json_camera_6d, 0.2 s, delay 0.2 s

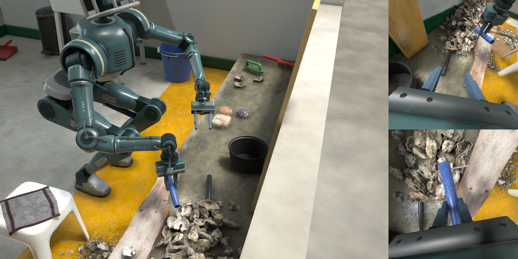R -94 233 1649, 2 87 49, -96 16 -24, 23. L 43 -14 1897, 2 94 -34, -100 0 -4, 55. Camera 1453, 2 -83 -55
{"right": {"position": [-0.094, 0.233, 1.649], "rotation": [0.292, 0.465, -0.836, -0.956, 0.164, -0.242], "gripper": 0.023}, "left": {"position": [0.043, -0.014, 1.897], "rotation": [0.037, -0.338, -0.940, -0.999, 0.003, -0.041], "gripper": 0.055}}

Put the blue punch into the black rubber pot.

{"right": {"position": [-0.021, 0.176, 1.710], "rotation": [0.099, 0.373, -0.923, -0.995, 0.050, -0.087], "gripper": 0.000}, "left": {"position": [0.016, 0.026, 1.874], "rotation": [0.037, -0.339, -0.940, -0.999, 0.003, -0.040], "gripper": 0.055}}
